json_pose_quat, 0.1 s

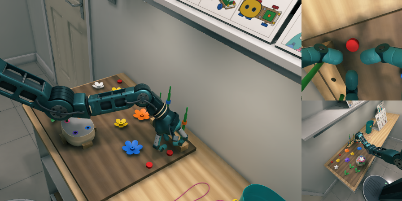R 647 -315 867, 17 -9 -98, -64 74 -18, 28, tips 0 -22 136, 19 11 136, -20 11 136. Base. Camera 119 -850 1634, 49 62 -61, 82 -58 7
{"arm": {"position": [0.647, -0.315, 0.867], "rotation": [0.063, -0.350, 0.932, -0.073], "gripper": 0.028, "thumb": [0.000, -0.022, 0.136], "index": [0.019, 0.011, 0.136], "middle": [-0.020, 0.011, 0.136]}, "base": [0.000, 0.000, 0.000]}

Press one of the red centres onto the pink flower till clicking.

{"arm": {"position": [0.649, -0.318, 0.840], "rotation": [0.064, -0.350, 0.932, -0.074], "index": [0.020, 0.011, 0.136]}}
